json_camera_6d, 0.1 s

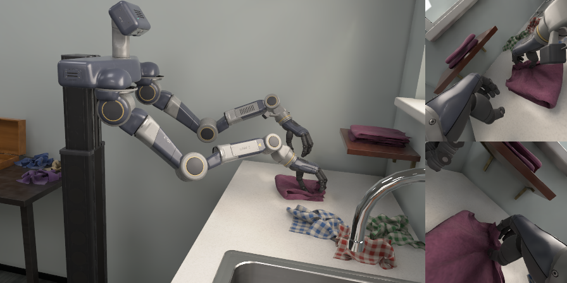R 364 173 1370, 26 94 22, 96 -23 -14, 31, tips 15 24 124, 21 70 125, 4 70 126, -12 70 121, -27 72 110. L 347 48 1524, 9 98 15, -77 -3 64, 31, tips 15 -24 124, 21 -70 125, 4 -70 125, -12 -70 122, -28 -73 109. Base. Camera 1442, 5 -97 -25
{"right": {"position": [0.364, 0.173, 1.370], "rotation": [0.078, -0.251, 0.965, 0.963, -0.232, -0.139], "gripper": 0.031, "thumb": [0.015, 0.024, 0.124], "index": [0.021, 0.070, 0.125], "middle": [0.004, 0.070, 0.126], "ring": [-0.012, 0.070, 0.121], "little": [-0.027, 0.072, 0.110]}, "left": {"position": [0.347, 0.048, 1.524], "rotation": [-0.636, 0.170, -0.753, -0.767, -0.029, 0.641], "gripper": 0.031, "thumb": [0.015, -0.024, 0.124], "index": [0.021, -0.070, 0.125], "middle": [0.004, -0.070, 0.125], "ring": [-0.012, -0.070, 0.122], "little": [-0.028, -0.073, 0.109]}, "base": [0.000, 0.000, 0.000]}

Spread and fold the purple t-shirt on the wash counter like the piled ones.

{"right": {"position": [0.364, 0.177, 1.370], "rotation": [0.079, -0.250, 0.965, 0.963, -0.232, -0.139], "gripper": 0.031, "thumb": [0.015, 0.024, 0.125], "index": [0.021, 0.070, 0.125], "middle": [0.004, 0.070, 0.126], "ring": [-0.012, 0.070, 0.121], "little": [-0.027, 0.073, 0.110]}, "left": {"position": [0.347, 0.048, 1.524], "rotation": [-0.636, 0.170, -0.753, -0.767, -0.030, 0.641], "gripper": 0.031, "thumb": [0.015, -0.023, 0.124], "index": [0.021, -0.070, 0.125], "middle": [0.004, -0.070, 0.125], "ring": [-0.012, -0.070, 0.122], "little": [-0.027, -0.072, 0.109]}, "base": [0.000, 0.000, 0.000]}
